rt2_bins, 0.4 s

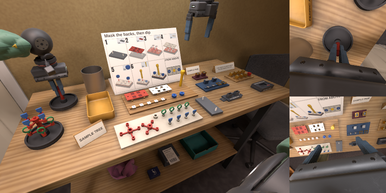R 574 -547 267, 0 0 -100, 0 -100 0, 110. L 739 46 66, 0 0 -100, 9 100 0, 9. Camera 137 -46 391, 71 -39 -58, -48 -88 0

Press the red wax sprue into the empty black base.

0 128 128 128 128 128 128 0 128 128 124 128 128 128 255
